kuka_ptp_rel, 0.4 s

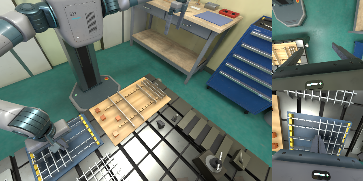R joints 79 61 -86 95 -96 85 36, 600 -439 46, 0 0 -100, -3 -100 0, 3. L joints 119 72 -96 111 -74 107 -139, 480 448 300, 0 0 -100, 0 100 0, 128. Torso joints 584. Base. Camera 907 -340 662, -42 48 -77, 69 72 8

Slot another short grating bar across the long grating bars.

R: PTP_REL {A1 -0.60, A2 -0.14, A3 -0.14, A4 -0.16, A5 -0.41, A6 -0.61, A7 0.09}
R: GRIP(17.6)
